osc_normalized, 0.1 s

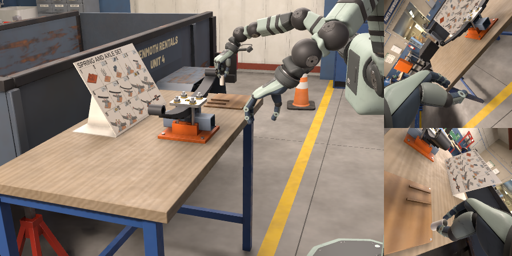R 571 -518 901, 3 1 -100, 85 52 4, 6, tips 13 25 104, 13 52 105, 6 37 56, -8 35 49. L 433 379 999, 0 0 -100, -97 25 0, 40, tips 37 -22 103, 17 -75 105, 6 -75 107, -11 -74 102. Base. Camera 506 1524 1388, 10 -94 -34, -100 -9 -3

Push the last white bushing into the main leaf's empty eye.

[-0.003, 0.000, 0.142, 0.000, 0.000, 0.000, 1.00, 0.000, 0.000, 0.000, 0.000, 0.000, 0.000, 0.000, 0.000, 0.000, 0.000, 0.000, 0.000, 0.000, 0.000, 0.000, 0.000, 0.000, 0.000, 0.01, 0.000, 0.000, 0.000, 0.000, 0.000, 0.000, 0.000, 0.000, 0.000, 0.000, 0.000, 0.000, 0.000, 0.000, 0.000]
